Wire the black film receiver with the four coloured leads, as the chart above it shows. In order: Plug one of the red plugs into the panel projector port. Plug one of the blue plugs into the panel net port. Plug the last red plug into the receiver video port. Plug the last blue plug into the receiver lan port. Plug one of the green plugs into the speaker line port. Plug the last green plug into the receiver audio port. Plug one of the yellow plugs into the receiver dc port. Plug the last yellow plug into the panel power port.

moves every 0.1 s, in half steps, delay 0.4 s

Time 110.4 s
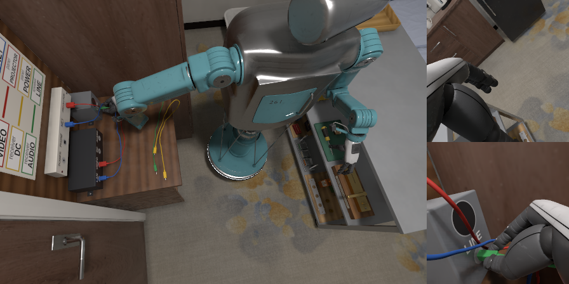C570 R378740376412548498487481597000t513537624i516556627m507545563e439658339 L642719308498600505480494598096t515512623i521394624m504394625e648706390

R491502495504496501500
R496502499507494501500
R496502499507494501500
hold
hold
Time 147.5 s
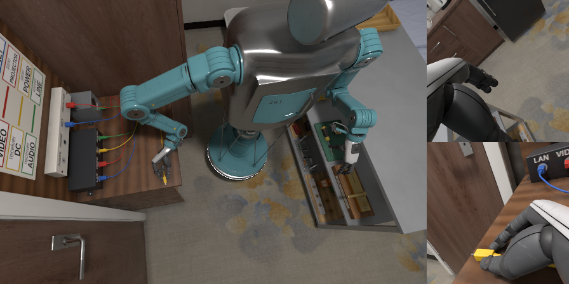C570 R455748293521549416403499475002t517534626i516559627m506544574e441663338 L641719308499600505479494598096t515512623i521394624m504394625e648706390

Rm500500497
Rm500500497
Rm500500497
hold
R501500501m500500497
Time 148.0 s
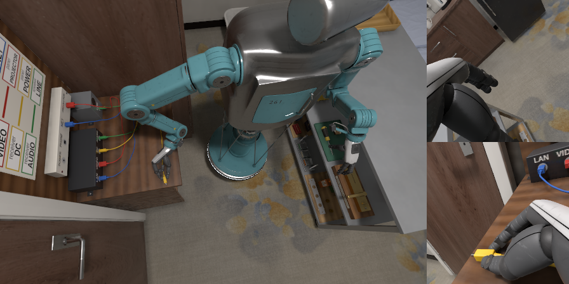C570 R455748293521549416403499475000t517536624i516558626m506544571e441664338 L641719308499600505479494598096t515512623i521394624m504394625e648706390

R501488501501506499500
R501470501500514500500
R496450502500526500500t500508498i501491497m500500497
R489438504500536500500t500505499i501494498m500501498
R465440506500546500500i501493498
R444448509499554501500t500508498i501492498
R430454510497558500500t500509497i501491497
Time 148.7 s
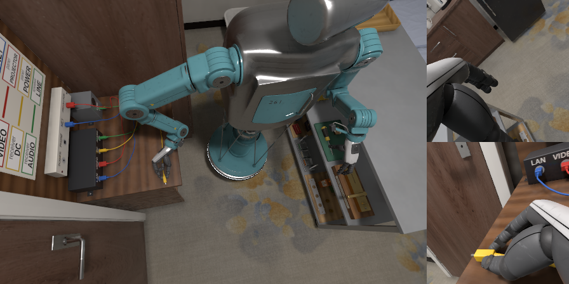C570 R455744293516550415402500482001t516536624i516558626m507544566e440660338 L641719308499600506479494598096t515512623i521394624m504394625e648706390

R427458510497560500500t500510497i501490497m500500499
R425458509499560501500t501511496i502489496
R425458509500560500500t501512496i502488496
R421458508500562500500m500500499
R418456508500562500500
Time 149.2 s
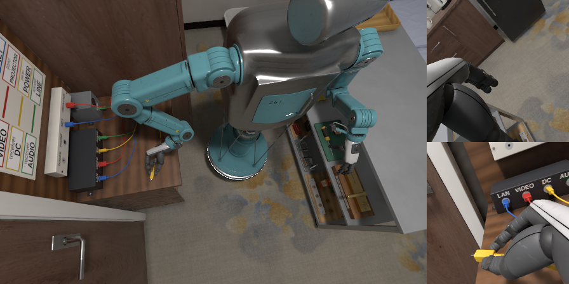C570 R441729296476549416404500527001t516535625i516558626m507545564e438651336 L641719308499600505479494598096t515512623i521394624m504394625e648706390

R413454508500560500500
R410452508500556500500
R409452510500556500500
R409454510500556500500t501510497i501490496
R410458506500552500500t501507499i501493498
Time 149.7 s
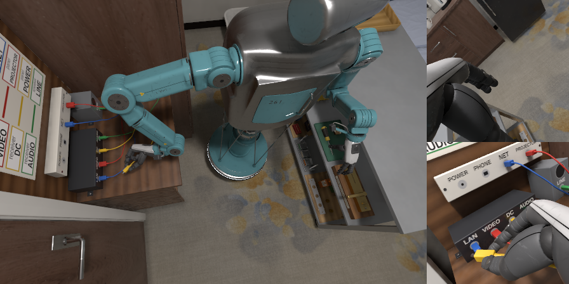C570 R419718299436549441432500573001t516535624i516558626m507545563e436639334 L641719308499600506479494598096t515512623i521394624m504394625e648706390

R414464504500544500500t501505499i501494498m500500501
R423478499500530500500t501507498m500500502
R435494496500516500500m500499503
R449502495
R464506495t501507498i501492498m500500501
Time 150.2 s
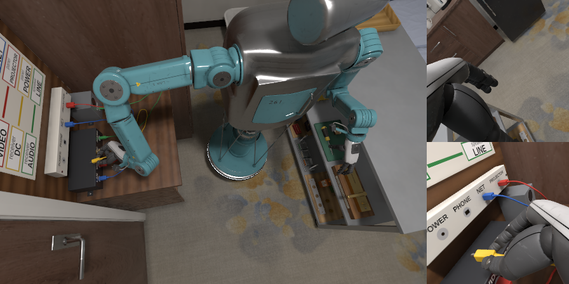C570 R394706302416549477474500597002t516535625i516558626m507545563e436633334 L641719308499600505479494598096t515512623i521394624m504394625e648706390

R481504497t501508498i501490497m500501499
Rt501505499i501493498
Rm500500501
hold
Rt501507498i501494498
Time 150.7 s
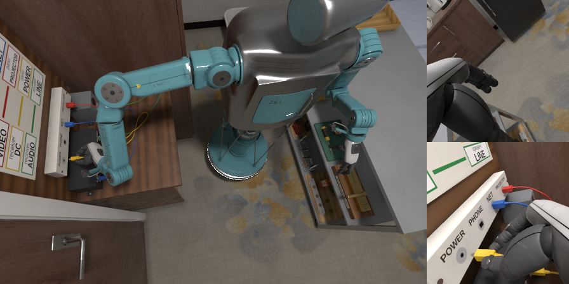C570 R380705302414549487485500599001t516535625i516559626m507544566e436637333 L641719308499600506479494598096t515512623i521394624m504394625e648706390

R496498499
R489496498500500497500
R487498497501500496500
R487498497
R489500498
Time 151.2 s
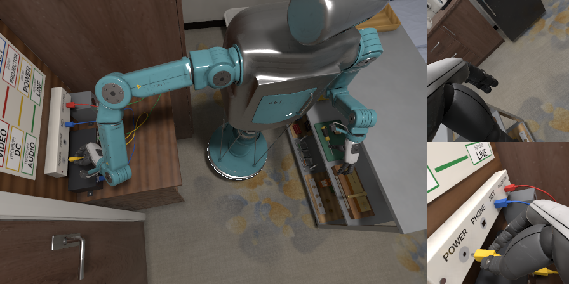C570 R380705302414549486485500599002t516535625i516558626m507544566e436637333 L641719308499600506479494598096t515512623i521394624m504394625e648706390

R493500499
R494500500
R493500499
Ri501493498
Rt501507498i501492497
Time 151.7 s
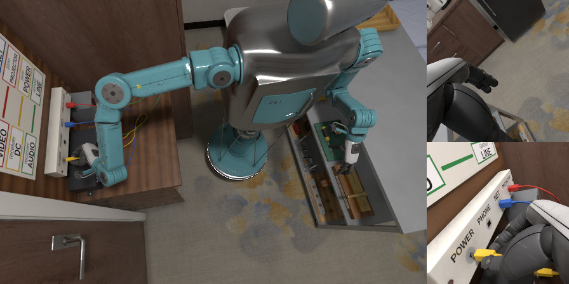C570 R377705301415551487485500599001t516535625i516559626m507544566e436637333 L641719308499600506479494598096t515512623i521394624m504394625e648706390

Rt501508498i501490497m500500499
Rt502509497i502490497m500500498
Rt502510497i502489497m500500497
Rt502515495i502485494m500500498
R496500499497502500500t504525490i505474488m499500500
